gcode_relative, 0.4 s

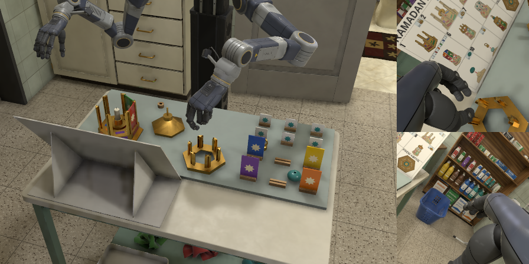R 421 -431 1004, 42 5 -90, 90 9 43, 96, tips 15 -12 123, 21 106 124, 4 106 125, -13 107 122, -28 104 102. L 615 220 1005, 3 -2 -100, -86 51 -4, 18, tips 15 -30 124, 24 -63 125, 6 -63 125, -10 -40 66, -22 -39 59. Base. Camera 1598 583 1813, -73 -27 -63, -35 94 1

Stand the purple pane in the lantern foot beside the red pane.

T1 G91 G1 X0.0 Y0.3 Z0.1
T2 G91 G1 X10.2 Y80.3 Z-7.7 A0.5 B0.8 C16.3 S18.0
